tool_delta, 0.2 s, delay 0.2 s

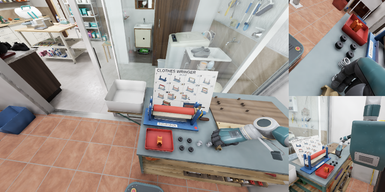R 422 601 196, 0 100 1, -100 0 7, 23, tips 15 28 125, 21 65 125, 4 66 125, -13 66 122, -28 68 109. Base. Camera 636, 0 72 69, 100 0 0

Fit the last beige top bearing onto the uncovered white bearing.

R500500500500500500489t500506500i500495500m500495500r500494500l501495500 B500500500
